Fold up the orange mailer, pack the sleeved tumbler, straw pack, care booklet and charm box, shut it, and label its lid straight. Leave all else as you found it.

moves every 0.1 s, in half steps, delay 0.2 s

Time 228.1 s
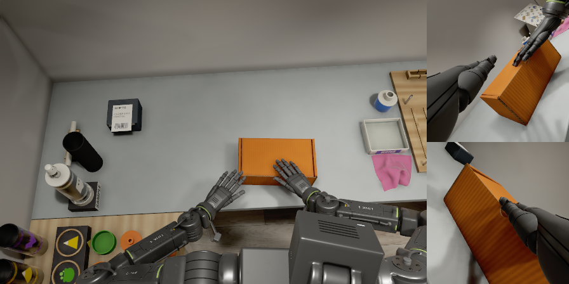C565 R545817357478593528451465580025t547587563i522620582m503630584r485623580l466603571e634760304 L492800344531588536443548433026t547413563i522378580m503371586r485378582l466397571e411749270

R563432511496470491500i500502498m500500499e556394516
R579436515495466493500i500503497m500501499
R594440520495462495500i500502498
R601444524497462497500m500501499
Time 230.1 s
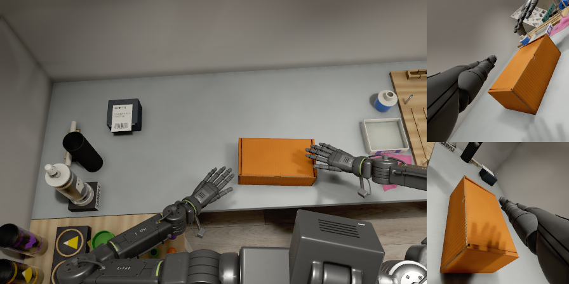C565 R575795364476596514419472551025t547587563i523621581m504629585r485622582l466603571e649713310 L485795344530590532439544433026t547413563i522378580m503371586r485378582l467397571e405733273

Lt519525515i499512512m501507506r501514511l500505505
Lt513550530i499520517m502520514r503557517l504532516
Lt486570538i498526518m502531516r506581491l512562503
Lt454573527m501530512r506567462l514561476
Lt454551511i499512506m500519505l505535466
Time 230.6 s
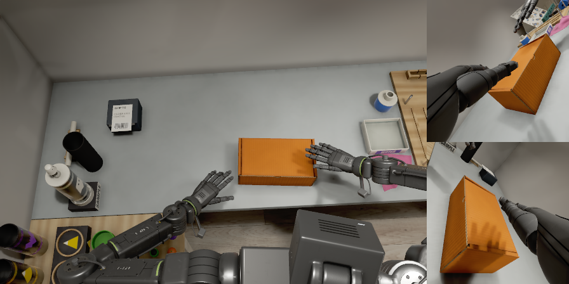C565 R575795364476596514419472551025t547587563i523621581m504629585r485622582l466603571e649713310 L485795344530590532439544433045t564447585i521394595m505385597r487418600l471418585e405733273

Lt473527500r501506480l504510476
Lt491511497r500501494l503500493
R502500500 L496498499t494498500i500506501m500503500r500499496l502500496
R522512511500494500500 L470496518503490503500t495490500i500511501m500508500
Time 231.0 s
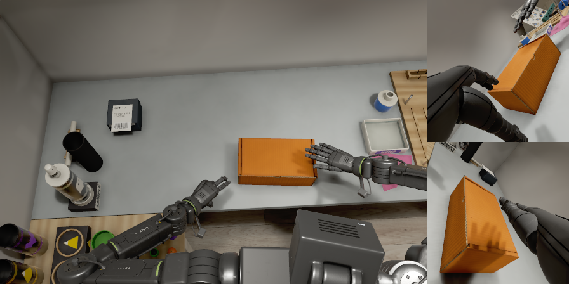C565 R575795364476596514419472551025t547587563i523621581m504629585r485622582l466603571e649713310 L485795344530590532440544433081t518508604i520410604m505410605r492467559l481468553e405733273

R548524527500486500500 L436492540505480505500t496485501i500514501m500513500
R567534539500478500500e476488534 L408490558507470508500t499488500i500513500m500513500e494476489
R578538545500476498500e476504534 L394488567508466510500t500489500i500512500m500512500e496478491
R582540546500474498500e480524528 L388488572508464510500t500489500i500512500m500512500
